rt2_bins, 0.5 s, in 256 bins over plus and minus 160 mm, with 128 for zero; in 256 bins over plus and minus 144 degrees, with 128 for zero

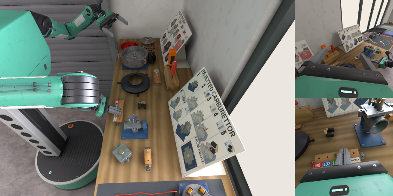R 495 -6 35, 83 8 -56, 9 -100 0, 4. L 476 349 359, 80 -55 -23, -59 -77 -22, 110. Base. Camera 694 -529 764, -4 66 -75, 100 6 0

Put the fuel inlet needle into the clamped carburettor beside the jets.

0 128 129 128 125 128 128 255 127 128 128 128 128 128 0 128 128 128
